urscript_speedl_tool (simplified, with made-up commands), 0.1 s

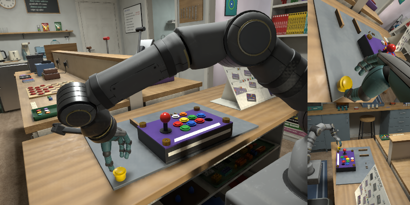R -110 292 431, 0 100 0, 41 0 91, 43, tips 13 12 105, 20 67 105, 5 67 105. Base. Camera 358, -2 31 95, 100 6 0

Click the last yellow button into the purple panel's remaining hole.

speedl(in_tool([0.002, 0.000, 0.068, 0.00, 0.00, 0.00]), a=5)
rq_move(164)
set_thumb([0.000, 0.010, 0.000])
set_index([0.000, -0.037, 0.000])
set_middle([0.000, -0.025, 0.000])
set_base([0.000, 0.000, 0.00])
